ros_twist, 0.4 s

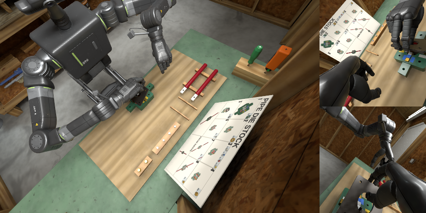R 438 31 110, -1 58 -82, 0 82 58, 22, tips 15 28 124, 24 65 125, 6 65 125, -10 43 56, -22 42 51. L 463 171 130, 0 0 -100, -87 50 0, 21, tips 15 -22 124, 15 -72 126, 6 -43 74, -10 -40 66, -22 -39 60. Base. Camera 819 -164 742, -33 25 -91, 76 64 -10

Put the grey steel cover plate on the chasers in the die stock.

right_twist: {linear: {x: 0.000, y: 0.028, z: -0.050}, angular: {x: -0.68, y: 0.00, z: 0.00}}
right_gripper: {position: 0.007}
right_thumb: {thumb_x: 0.000, thumb_y: 0.000, thumb_z: 0.000}
right_index: {index_x: 0.000, index_y: 0.000, index_z: 0.000}
right_middle: {middle_x: 0.000, middle_y: 0.000, middle_z: 0.000}
right_ring: {ring_x: 0.000, ring_y: 0.000, ring_z: 0.000}
right_little: {little_x: 0.000, little_y: 0.000, little_z: 0.000}
left_twist: {linear: {x: 0.000, y: 0.001, z: 0.000}, angular: {x: 0.00, y: 0.00, z: 0.00}}
left_gripper: {position: 0.021}
left_thumb: {thumb_x: 0.000, thumb_y: 0.000, thumb_z: 0.000}
left_index: {index_x: 0.000, index_y: 0.000, index_z: 0.000}
left_middle: {middle_x: 0.000, middle_y: 0.000, middle_z: 0.000}
left_ring: {ring_x: 0.000, ring_y: 0.000, ring_z: 0.000}
left_little: {little_x: 0.000, little_y: 0.000, little_z: 0.000}
cmd_vel: {linear: {x: 0.000, y: 0.000}, angular: {z: 0.000}}
